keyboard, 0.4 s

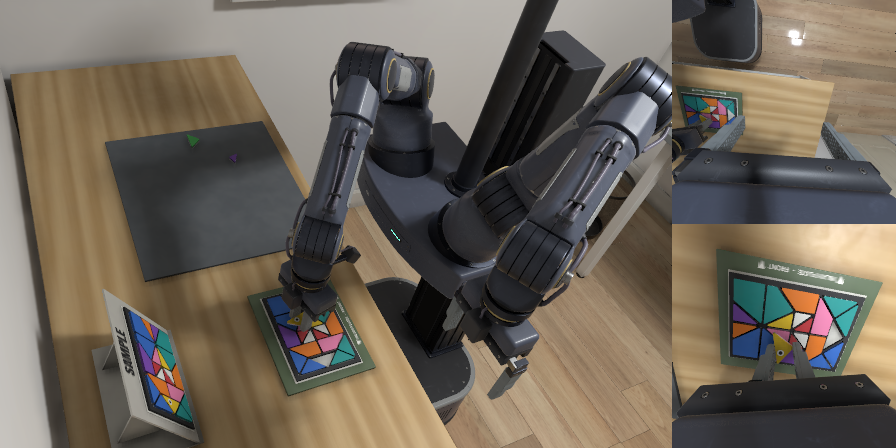R 90 951 665, 0 100 0, 63 0 -78, 24. L 323 728 472, 0 100 0, 43 0 -90, 110. Base. Camera 1000, 12 71 69, 99 -16 0

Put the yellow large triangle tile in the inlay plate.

R> d45 f10 s57 e13 x9
